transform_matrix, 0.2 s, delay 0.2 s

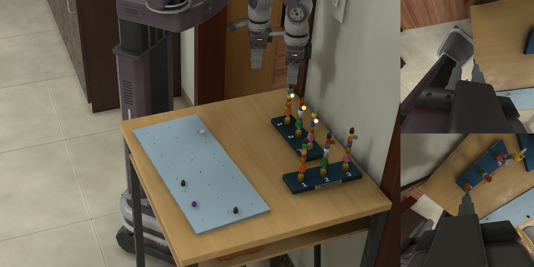R 427 -122 973, 1 0 -100, 33 -95 0, 0. L 255 24 908, -1 0 -100, 48 -88 -1, 26. Camera 889 -1619 1937, -36 71 -60, 89 46 1
right matrix: 0.945 0.327 0.009 0.427 0.327 -0.945 0.002 -0.122 0.009 0.001 -1.000 0.973; gripper: 0.000
left matrix: 0.879 0.476 -0.007 0.255 0.476 -0.879 0.004 0.024 -0.004 -0.007 -1.000 0.908; gripper: 0.026

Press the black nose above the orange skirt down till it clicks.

right matrix: 0.945 0.327 0.002 0.426 0.327 -0.945 0.001 -0.123 0.002 -0.001 -1.000 0.966
left matrix: 0.878 0.478 -0.009 0.256 0.478 -0.878 0.005 0.024 -0.005 -0.009 -1.000 0.908
